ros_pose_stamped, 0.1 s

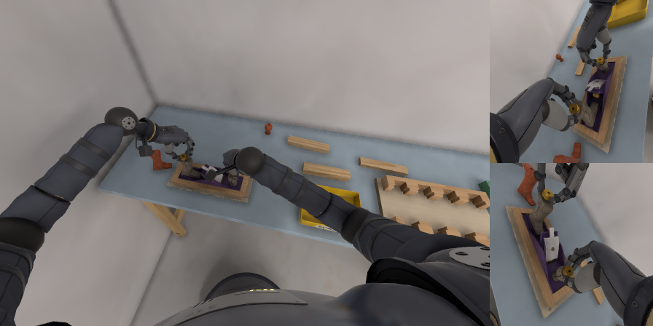R 498 -29 89, 0 0 -100, 96 27 0, 18, tips 16 30 124, 24 63 125, 6 62 125, -10 40 63, -21 39 58. L 564 132 141, 0 0 -100, -40 92 0, 18, tips 13 -29 124, 24 -62 126, 6 -63 125, -10 -40 64, -21 -39 57. Base. Head -9 55. Camera 121 -11 679, 57 -9 -81, -16 -99 0
right_pose: {position: {x: 0.4977, y: -0.0293, z: 0.0886}, orientation: {x: 0.605, y: 0.796, z: -0.001, w: 0.001}}
right_gripper: {position: 0.0176}
right_thumb: {thumb_x: 0.0157, thumb_y: 0.0301, thumb_z: 0.1244}
right_index: {index_x: 0.0238, index_y: 0.0633, index_z: 0.1254}
right_middle: {middle_x: 0.0058, middle_y: 0.0622, middle_z: 0.1255}
right_ring: {ring_x: -0.0097, ring_y: 0.0403, ring_z: 0.0633}
right_little: {little_x: -0.0210, little_y: 0.0389, little_z: 0.0576}
left_pose: {position: {x: 0.5642, y: 0.1323, z: 0.1412}, orientation: {x: 0.205, y: -0.979, z: -0.002, w: 0.001}}
left_gripper: {position: 0.0182}
left_thumb: {thumb_x: 0.0133, thumb_y: -0.0292, thumb_z: 0.1241}
left_index: {index_x: 0.0240, index_y: -0.0620, index_z: 0.1257}
left_middle: {middle_x: 0.0063, middle_y: -0.0627, middle_z: 0.1253}
left_ring: {ring_x: -0.0097, ring_y: -0.0396, ring_z: 0.0635}
left_little: {little_x: -0.0209, little_y: -0.0394, little_z: 0.0570}
base: {forward: 0.0000, left: 0.0000, turn_left: 0.000}
head: {pan: -0.162, tilt: 0.953}

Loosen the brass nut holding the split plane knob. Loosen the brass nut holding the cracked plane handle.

right_pose: {position: {x: 0.4977, y: -0.0293, z: 0.0885}, orientation: {x: 0.410, y: 0.912, z: -0.003, w: -0.002}}
right_gripper: {position: 0.0026}
right_thumb: {thumb_x: 0.0160, thumb_y: 0.0431, thumb_z: 0.1209}
right_index: {index_x: 0.0226, index_y: 0.0568, index_z: 0.1236}
right_middle: {middle_x: 0.0064, middle_y: 0.0550, middle_z: 0.1224}
right_ring: {ring_x: -0.0097, ring_y: 0.0403, ring_z: 0.0603}
right_little: {little_x: -0.0202, little_y: 0.0392, little_z: 0.0555}
left_pose: {position: {x: 0.5644, y: 0.1323, z: 0.1410}, orientation: {x: 0.420, y: -0.908, z: -0.002, w: 0.001}}
left_gripper: {position: 0.0027}
left_thumb: {thumb_x: 0.0173, thumb_y: -0.0411, thumb_z: 0.1211}
left_index: {index_x: 0.0229, index_y: -0.0554, index_z: 0.1236}
left_middle: {middle_x: 0.0063, middle_y: -0.0575, middle_z: 0.1232}
left_ring: {ring_x: -0.0098, ring_y: -0.0396, ring_z: 0.0613}
left_little: {little_x: -0.0209, little_y: -0.0394, little_z: 0.0550}
